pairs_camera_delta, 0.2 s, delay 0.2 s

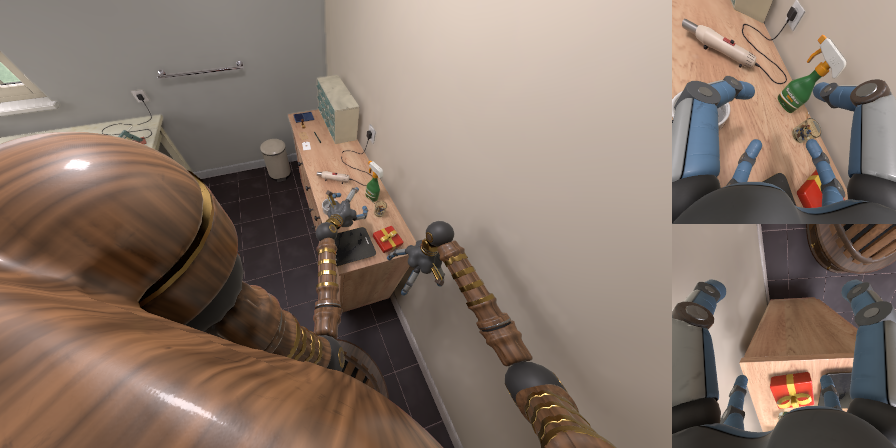R 326 192 937, 0 57 82, -85 -43 30, 195, tips 0 -110 179, 109 0 179, 0 109 179, -109 0 179. L 73 -105 1071, 39 -49 78, 29 -74 -61, 115, tips 0 67 179, 67 0 179, 0 -67 178, -67 0 179. Camera 968, 0 -57 -82

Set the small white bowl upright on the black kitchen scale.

R: position x=-1 y=+0 z=+0 rotation rx=+0.0 ry=+0.1 rz=+0.0 | L: position x=-64 y=-12 z=-1 rotation rx=-14.1 ry=+3.0 rz=+8.3 thumb thumb_x=+0 thumb_y=+0 thumb_z=+0 index index_x=+0 index_y=+0 index_z=+0 middle middle_x=+0 middle_y=+0 middle_z=+0 ring ring_x=+0 ring_y=+0 ring_z=+0
